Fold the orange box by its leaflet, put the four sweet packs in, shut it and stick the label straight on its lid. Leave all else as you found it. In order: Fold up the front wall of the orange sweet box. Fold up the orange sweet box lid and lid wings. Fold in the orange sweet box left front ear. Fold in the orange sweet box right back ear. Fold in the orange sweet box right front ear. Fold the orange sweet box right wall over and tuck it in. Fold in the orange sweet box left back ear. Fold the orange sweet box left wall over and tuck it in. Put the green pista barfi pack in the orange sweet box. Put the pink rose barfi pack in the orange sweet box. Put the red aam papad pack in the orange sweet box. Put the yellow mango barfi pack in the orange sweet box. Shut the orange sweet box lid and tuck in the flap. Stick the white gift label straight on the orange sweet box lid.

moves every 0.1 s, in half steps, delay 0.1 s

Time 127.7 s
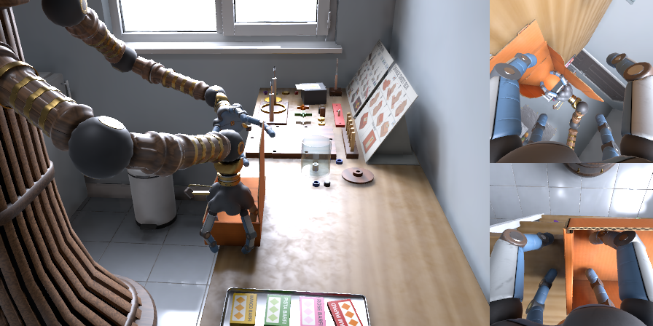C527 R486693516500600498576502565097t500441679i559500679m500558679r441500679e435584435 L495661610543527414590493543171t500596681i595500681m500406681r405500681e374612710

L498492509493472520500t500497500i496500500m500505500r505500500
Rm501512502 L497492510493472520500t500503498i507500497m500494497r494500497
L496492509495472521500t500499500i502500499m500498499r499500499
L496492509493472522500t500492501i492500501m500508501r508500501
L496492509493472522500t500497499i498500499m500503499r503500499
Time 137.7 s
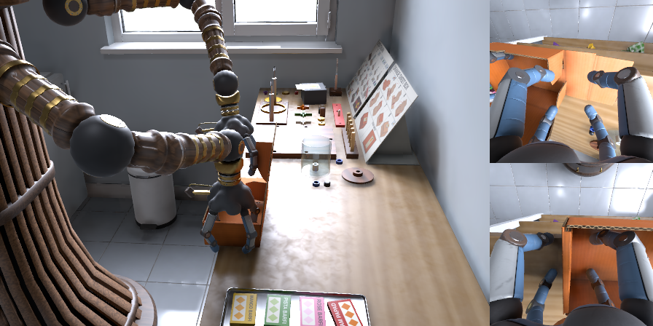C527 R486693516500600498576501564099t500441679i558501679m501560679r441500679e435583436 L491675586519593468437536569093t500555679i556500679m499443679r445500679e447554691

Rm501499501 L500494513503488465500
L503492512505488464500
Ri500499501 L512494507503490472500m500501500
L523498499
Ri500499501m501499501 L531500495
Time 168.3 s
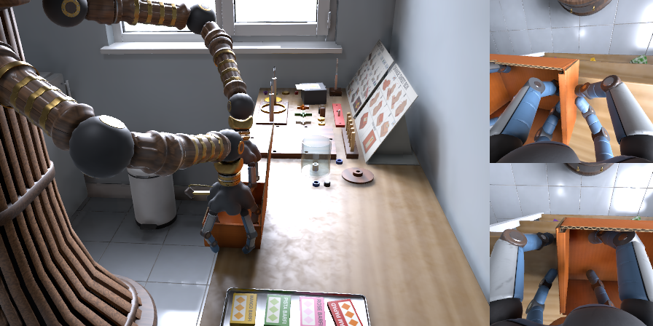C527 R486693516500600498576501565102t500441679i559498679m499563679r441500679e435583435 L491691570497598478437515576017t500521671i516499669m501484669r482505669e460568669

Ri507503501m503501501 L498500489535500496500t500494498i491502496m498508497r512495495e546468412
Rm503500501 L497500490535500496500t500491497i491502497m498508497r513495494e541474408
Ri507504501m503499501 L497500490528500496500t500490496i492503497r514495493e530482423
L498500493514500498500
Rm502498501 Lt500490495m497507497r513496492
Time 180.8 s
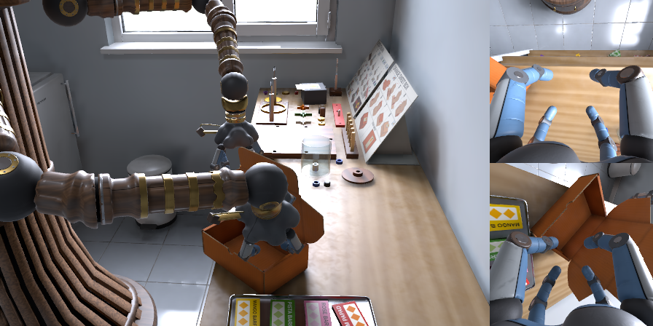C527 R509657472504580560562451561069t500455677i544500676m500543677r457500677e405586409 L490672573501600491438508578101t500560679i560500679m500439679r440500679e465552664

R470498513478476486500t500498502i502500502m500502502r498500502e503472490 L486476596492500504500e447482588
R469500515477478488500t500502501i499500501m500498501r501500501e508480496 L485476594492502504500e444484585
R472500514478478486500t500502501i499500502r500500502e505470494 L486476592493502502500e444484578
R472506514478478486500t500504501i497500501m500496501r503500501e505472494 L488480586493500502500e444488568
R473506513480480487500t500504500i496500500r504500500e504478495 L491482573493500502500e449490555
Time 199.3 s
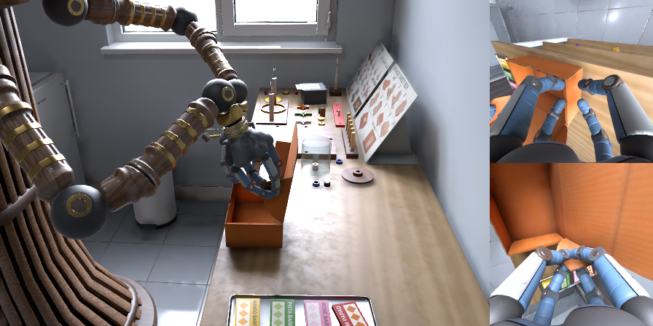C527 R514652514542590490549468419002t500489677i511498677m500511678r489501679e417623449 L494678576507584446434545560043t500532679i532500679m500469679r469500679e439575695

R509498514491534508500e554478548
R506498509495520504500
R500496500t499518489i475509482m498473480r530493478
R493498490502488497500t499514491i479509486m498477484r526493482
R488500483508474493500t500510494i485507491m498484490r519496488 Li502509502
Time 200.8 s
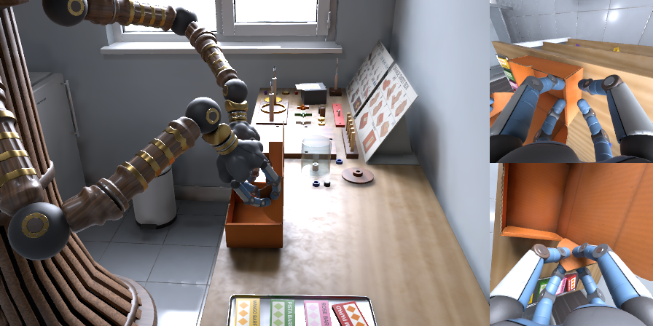C527 R511654508552584518577463448014t500484678i518499678m500517678r481501678e398626434 L494678575507583445434545560043t500532679i532500679m500469679r469500679e439576695

R497502488503472492500t500491501i507500501m500509501r493499501
R496502489502476494500t500496500i502500501m500504500r498500501
R496502489500478493500t500493500i507500500m500507500r494500500e487486478 Li502508500
R496498489500480493500t500493500i508500500m500508500r493500500
R488484486500486497500i507500500
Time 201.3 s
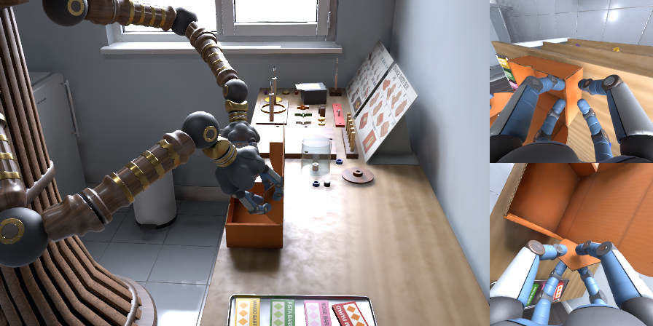C527 R510654506552580531585458468032t500474679i526500679m500526679r474500678e391624427 L494678575507583445434545560043t500532679i531500679m500469679r469500679e439576695

R479468485
R475460484 Li502508502
R472460484t500499500
R472460484
R476464485
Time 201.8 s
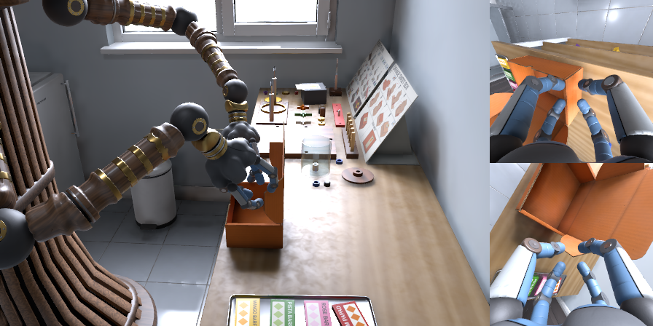C527 R504645501551580533586457471043t500469679i531500679m500531679r469500679e387622422 L494678575507584445434545560043t500532679i531500678m500469679r469500679e439576695

R487478490e498488489
Re502492494 Li503508502
hold
hold
R489498472 L496506502504506511500
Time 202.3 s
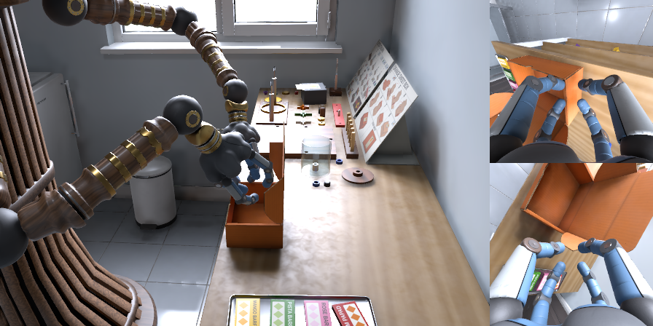C527 R502642500550580533586458471043t500469679i531500679m500532679r469500679e386620420 L494678575507584445434545560043t500532679i531500679m500469679r469500679e439575695

R477498441t500499500i501500500m500501500r499500500 L499506502505510521500
R472502420499498502500e447490468 L507504498
R471506411496492502500t500497500i503500500m500503500r497500500e450478463 L515504496502504504500
R472512417491484506500t500497500i503500500m500503500r497500500e469466462 L531504498
R478522429484476511500 L543504499i498503499
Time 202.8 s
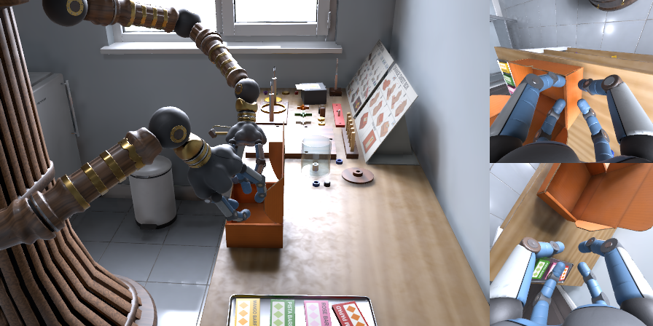C527 R495643479547582534588458478049t500466679i534500679m500534679r466500679e372616411 L498678575496584446433538564043t500532679i537508681m500469679r469500679e443577690

R486526445480472513500t500496500i505500500m500505500r495500500 L548506499501502498500i495498498e521508471
R489526457482472511500t500498500i503500500m500503500r497500500 L551504498i493496498e524506468
R491524466482474511500t500494500i506500500m500506500r494500500 L550504500i492495498e524506468
R489522467480474510500t500498500i502500500m500502500r498500500 L547502500501502498500i493498498
R491522468480472510500t500494500i507500500m500506500r493500500 L547500500i495498498
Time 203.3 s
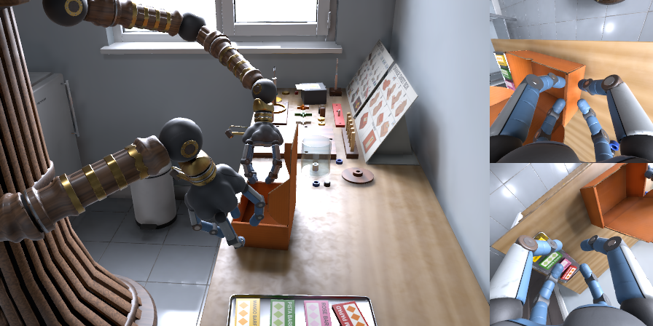C527 R491651466530591528594467509060t500460679i540500679m500540679r460500679e376604404 L512679574495584447435538566042t500532679i531504679m501470678r469500679e449579682

R490524470482472511500t500498500i503500500m500502500r497500500 L546502499i496497498
R491524471482474511500t500493500i507500500m500507500r493500500 L548502499501500498500i499497499m498499501
R491524471479474512500t500498500i502500500m500503500r498500500 L546500499501502498500i502498501m497498501
R491526471479472512500t500493500i507500500m500507500r493500500 L536500499e519504467
R491526471482472511500t500498500i502500500m500503500r498500500 L526500499m496499501e517500473
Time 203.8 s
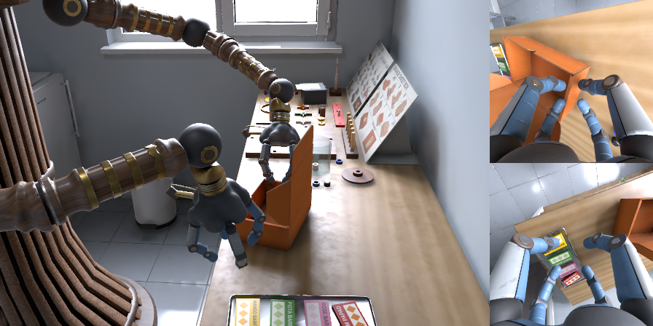C527 R489659457513598517590481540073t500454679i546500679m500546679r454500679e384595402 L524679574494584447436538567044t500532679i530500679m501468679r469500679e453582674

R490524470482474511500t500493500i507500500m500507500r493500500 L512500501
R490524470480474510500t500498500i502500500m500502500r498500500 L503498502
R491522471480472510500t500494500i507500500m500507500r493500500e536468502 L500486503
R492522474483474510500t500494500i507500500m500506500r493500500 L496474502501498498500m496498500
R495512484491486506500 L475470504500494490500m499500500
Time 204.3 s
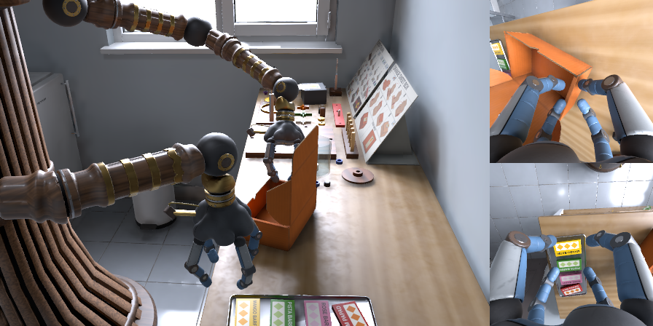C527 R487665449502600503579497562087t500447679i553500679m500553679r447500679e390588402 L526677574495585447436538567044t500532679i531500679m498468679r469500679e454581674

R495502496496496502500i503500500m500503500r497500500 L448472506499492484500m502500499
L421478509498492486500e464470563
L409486512499494492500e467466555
R499500502 L407496511i501500500m501500500e469476545
L411502509e471490536
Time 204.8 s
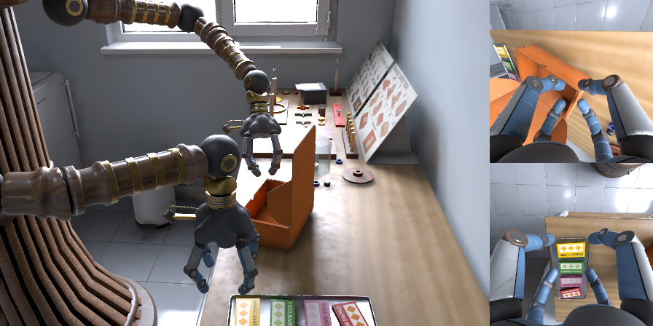C527 R486666448500600500576500565095t500443679i557500679m500557679r443500679e392586402 L506672576507584447436545562044t500532679i531500679m500468678r469500679e444570691

L425502507e476492529
L441500506e482494521
L465500504
hold
hold
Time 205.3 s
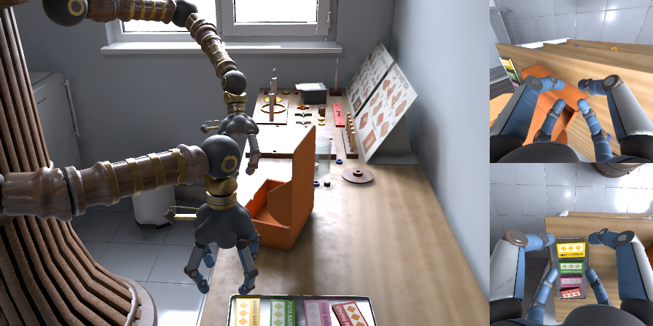C527 R486666448500600500576500565095t500443679i557500679m500557679r443500679e393586402 L493672577507584447436545562044t500532679i531500679m500468679r469500679e440568696

hold
L497498500498500499500
B505500500
L497498500500500500500 B515500500
B525500500
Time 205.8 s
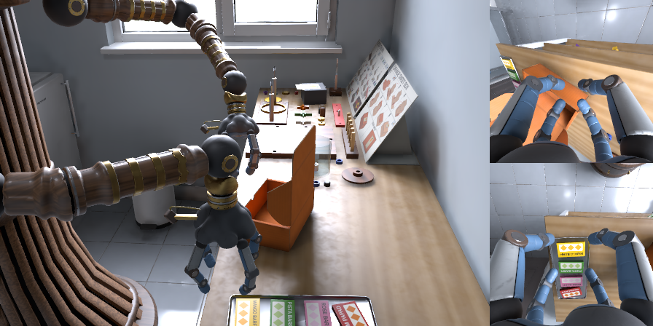C527 R488666448500600500576500565095t500443679i557500679m500557679r443500679e395587402 L495671577507584446436545562044t500532679i531500679m500468679r469500679e442569696

B533500501
B538501501
B539501500
B537500500
B532500500
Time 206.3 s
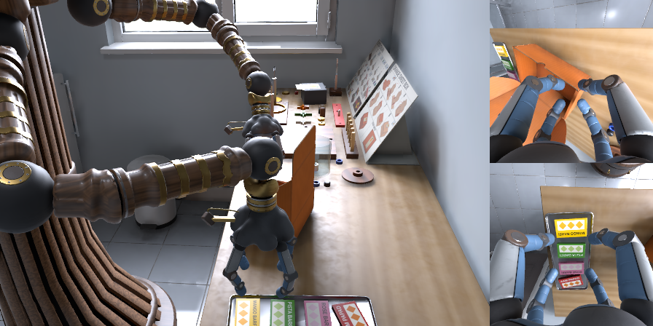C527 R509667446499600500576501565095t500443679i557500679m500557679r443500679e416587400 L516672575506584446436545562044t500532679i531500679m500468679r469500679e462569694

B524500500
B515500500
hold
hold
R496500502 B500500500
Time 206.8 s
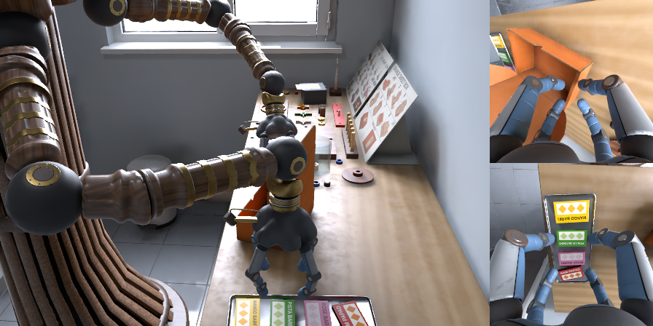C527 R516666445500600500576500565095t500443679i557500679m500557679r443500679e422586399 L523672574507584446436545562044t500532679i531500679m500468679r469500679e469568694

R497520500
R500542500
R500546500
R497536500
R496518499
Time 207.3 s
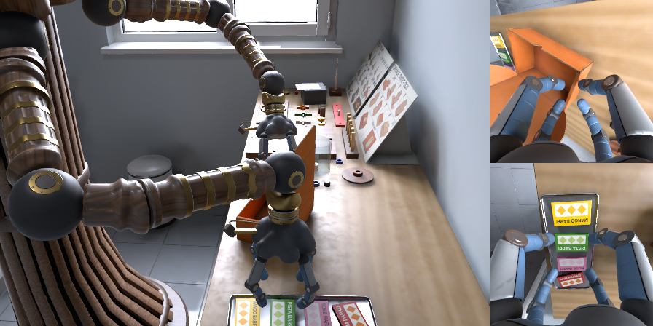C527 R516676445499600500576501565095t500443679i557500679m500557679r443500679e422591401 L523672574507584446436545562044t500532679i531500679m500468679r469500679e470569693

R496504502
hold
hold
R499534502t500502500i498500500m500498500r502500500
R497566500501498498500t500504499i494500499m500494499r506500499e504528515
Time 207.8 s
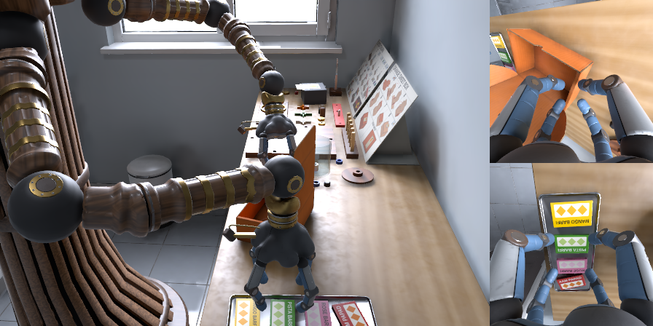C527 R516677445500600500576500565095t500443679i557500679m500557679r443500679e422592401 L523672574507584446436545562044t500532679i531500679m500468679r469500679e470569693

R497564500t500502500i498500500m500498500r502500500
R497546500
R496534502
R497526500
R497514500
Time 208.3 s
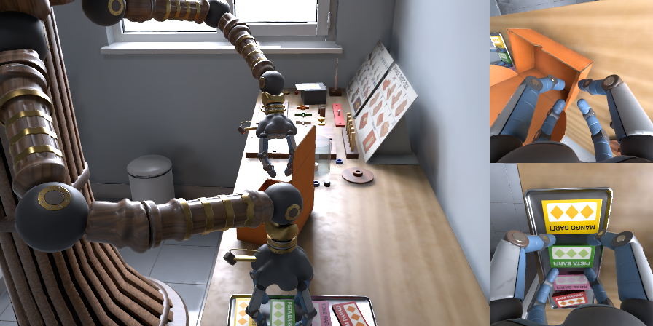C527 R516692445500600500575500566090t500445679i555500679m500555679r445500679e422598404 L523672574507584446436545562044t500532679i531500679m500468679r469500679e470569693

hold
hold
Rt500503500i497500500m500497500r503500500
Rt500509500i492500500m500491500r508500500
Rt500512500i488500500m500488500r512500500
Rt500502500i496500500m500496500r501500500
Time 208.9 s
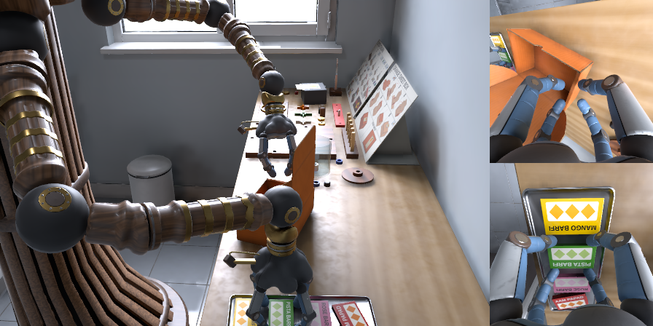C527 R516693445500600500575500566080t500451680i550499679m499550680r449501679e422599404 L523672574507584446436545562044t500532679i531500679m500468679r469500679e470569693

Rt500504497i493501497m501492497r507499497
Rt500510495i486502494m501485494r516498494
Rt500515495i480502493m502479493r522498493
R498492499i482503494m503481494r519497494
R499482502t500512496r518495494
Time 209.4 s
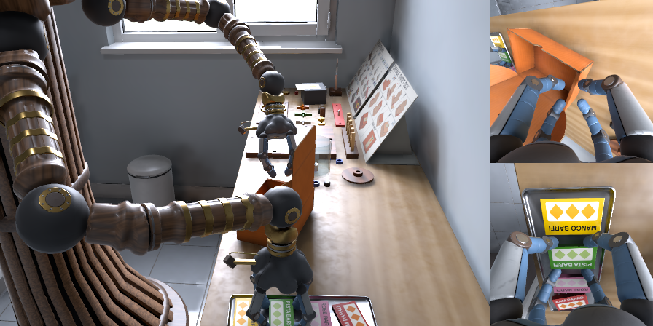C527 R516693445500600500575500566073t500453678i546497677m497546678r452504678e421599404 L523672574507584446436545562044t500532679i531500679m500468679r469500679e470569693

R499476502i484506495m505484494r517493494
R497474500r518492494
R497472500
R499474502i484507494m506484494r517491494
R500484500
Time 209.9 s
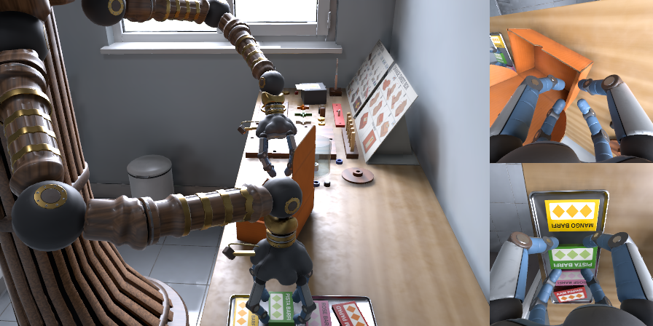C527 R516686445500600500575499566073t500453678i546497677m497546677r452503678e421597403 L523672574507584446436545562044t500532679i531500679m500468679r469500679e470569693

Ri484508495m507485495r517490494e512492501
hold
hold
R488470509t500512496i484510495m508485495r517489494
R476444519500502500500
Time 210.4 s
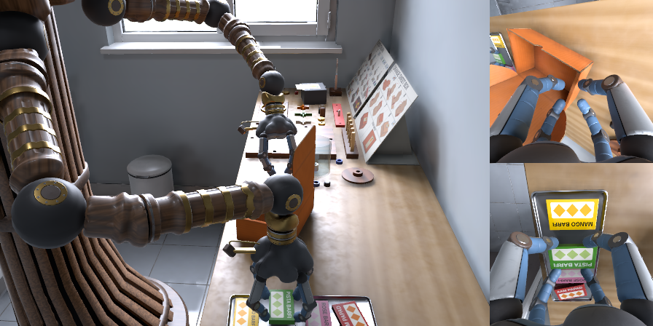C527 R515685445500600500575500566073t500453678i546497677m497546677r452502678e422596402 L523672574507584446436545562044t500532679i531500679m500468679r469500679e470569693

R456446542500508500500
R441464563500514500500m509485495r518488494
R435476574499516502500e490510500
R436482577500516503500i484511495m510485495r517487494e496514505
R437484578502518501500e496522509
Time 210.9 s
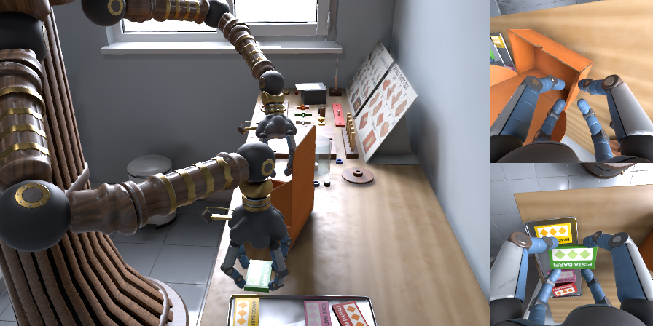C527 R500674462501600500583500556073t500453678i546498678m497546678r452502678e416596400 L523672574507584446436545562044t500532679i531500679m500468679r469500679e470569693

R436484580502518501500
R434484578500516503500
R436486580500516503500
R448486583500516500500i484512494m511485495
R463488590500512500500
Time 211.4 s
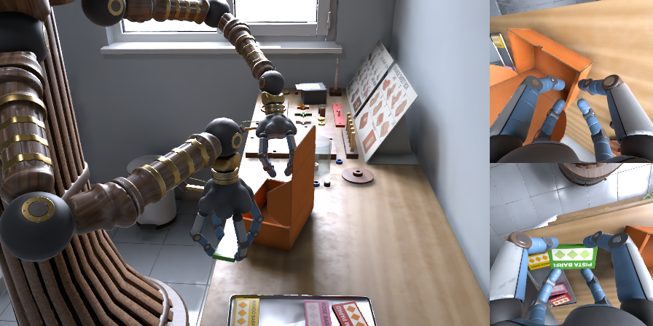C527 R484669484501600500591499541074t500453678i546498678m497546678r452502678e416604405 L523672574507584446436545562044t500532679i531500679m500468679r469500679e470569693

R488492593502508501500m512485494
R513494597502504501500e579522558
R528496596e587514564
R535500593i484513494m513484494e585514570
R536500592e590492564
